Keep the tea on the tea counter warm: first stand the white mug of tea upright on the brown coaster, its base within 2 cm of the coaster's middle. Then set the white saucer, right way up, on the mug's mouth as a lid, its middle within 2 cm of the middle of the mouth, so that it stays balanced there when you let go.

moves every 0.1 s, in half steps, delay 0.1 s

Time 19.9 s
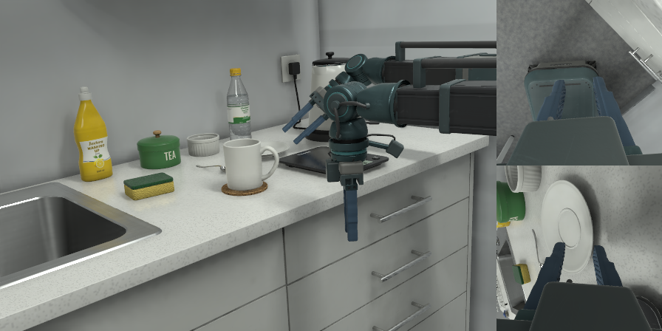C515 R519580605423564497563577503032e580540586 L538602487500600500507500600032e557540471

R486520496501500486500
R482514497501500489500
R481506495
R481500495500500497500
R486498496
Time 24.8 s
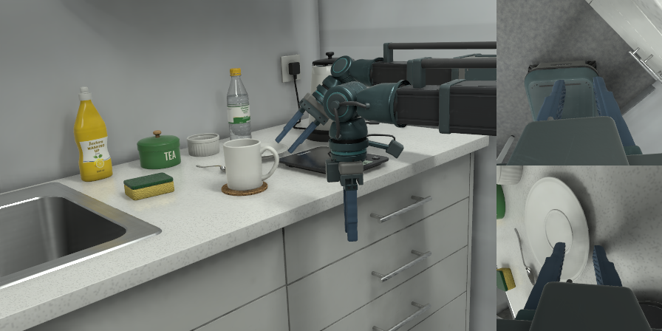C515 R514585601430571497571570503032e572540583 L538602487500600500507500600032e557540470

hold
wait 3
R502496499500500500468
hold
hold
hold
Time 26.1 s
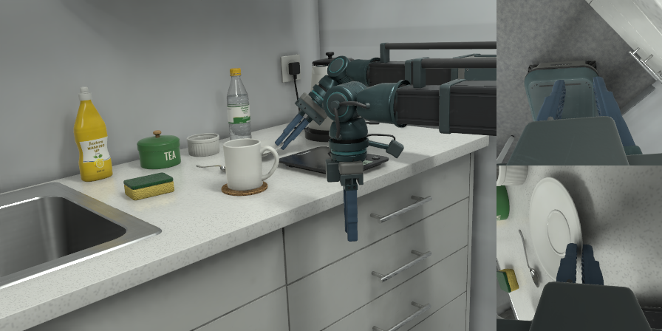C515 R512583601428569497569572503005e572540583 L538602487500600500507500600032e557540470

R502460496498500523500
R501446492499498530500
R500434484498496535500
R497426474498494538500
R494424458497492537500
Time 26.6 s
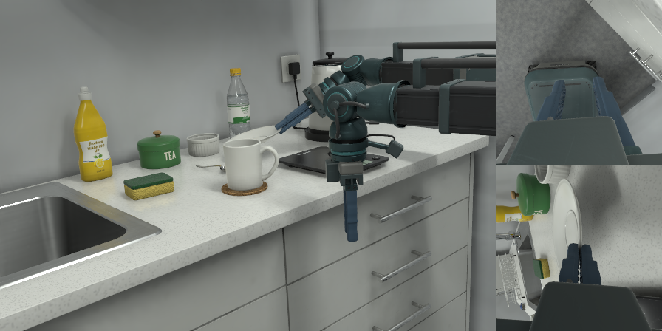C515 R511571599414550494550587503002e578540582 L538602487500600500507500600032e557540471

R494428445497488534500
R494446443498486525500
R495466450499488514500
R499482470
R501490489500498503500
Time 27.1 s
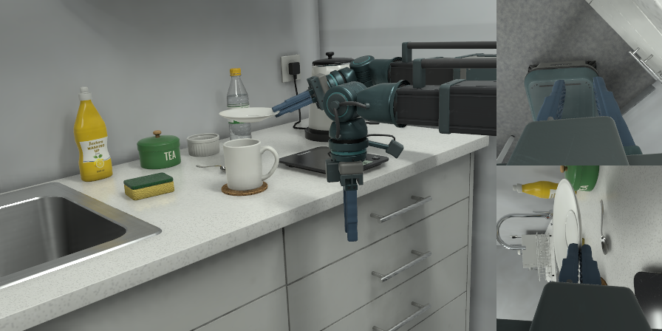C515 R509559587406531484530595505002e582540576 L538602487500600500507500600032e557540470

R500492497
hold
hold
R503494497
R501492489500498503500
R500488474499494506500
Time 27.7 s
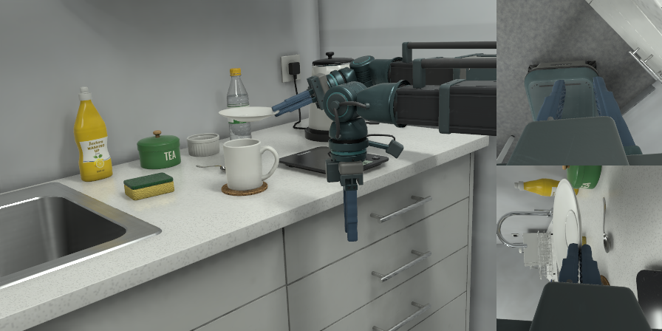C515 R509559586406530484530595505002e582540575 L538602487500600500507500600032e557540470

R496488449499488506500
R492490421501480504500
R489492402500476503500
R487494391500474503500
R489494390500472503500
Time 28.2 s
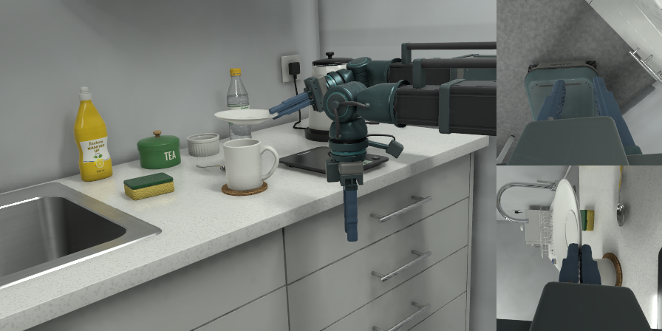C515 R507558569409528470527596509002e580540569 L538602487500600500507500600032e557540470

R489494390500472503500
R490496404500476500500
R494500424500482500500
R496502449502486499500
R499504464502490499500
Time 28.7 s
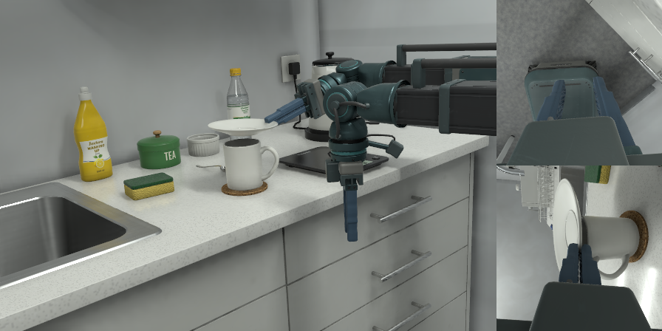C515 R504559544418530451525595516002e573540557 L538602487500600500507500600032e557540471

R499506477502494496500
R501510489503498495500
R502510496503500495500
hold
hold
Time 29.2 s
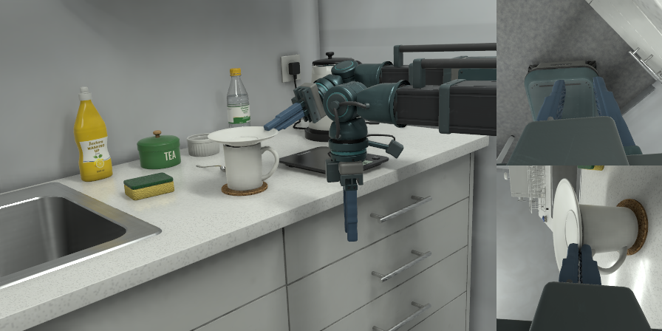C515 R503561541421534450529594518002e571540555 L538602487500600500507500600032e557540470

R502498499500500500540
R502498499500500500540
R502498499500500500540
R503498497500500500540
R503496497501500502528
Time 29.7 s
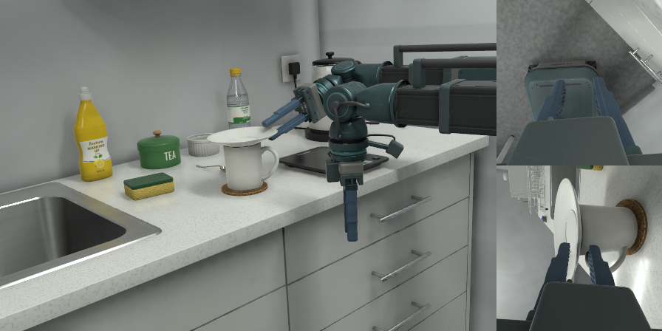C515 R503561541421534450529594518029e571540555 L538602487500600500507500600032e557540470

R502496499
R502496499500500500500
hold
R504498499
R514498507
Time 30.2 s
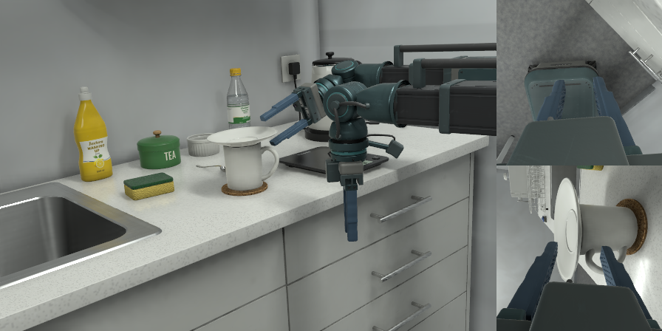C515 R503561541421534450529594518050e571540555 L538602487500600500507500600032e557540470

R528496515
R546494527
R559490534498500504500
R565482537495500507500
R562476537495500509500
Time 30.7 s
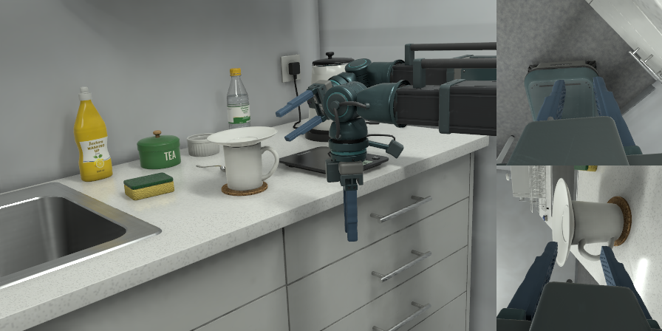C515 R514560548420533450528595518050e578540559 L538602487500600500507500600032e557540470

R551480530
R535486520498498504500
R519492510
hold
hold
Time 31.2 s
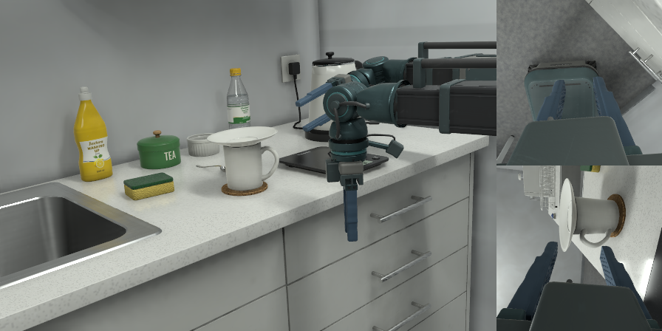C515 R523557554419528448523596515050e588540566 L538602487500600500507500600032e557540470

hold
hold
R502496496
hold
R502496496500500500500
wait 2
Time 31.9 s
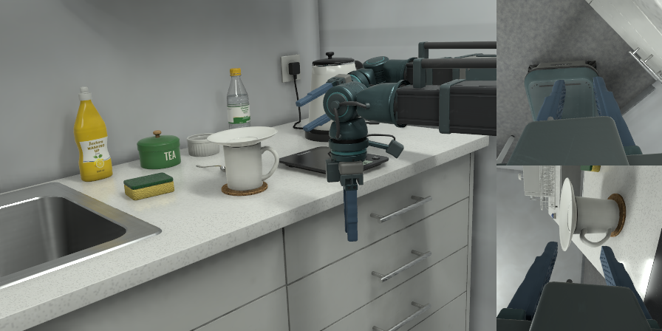C515 R523557554419528448523596515050e588540566 L538602487500600500507500600032e557540470

hold
hold
hold
hold
hold
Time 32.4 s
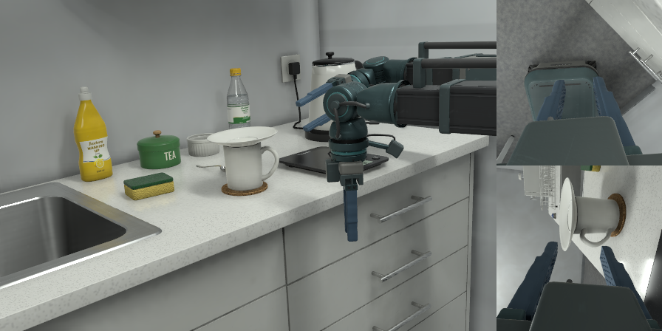C515 R523557554419528448523596515050e588540566 L538602487500600500507500600032e557540470

done
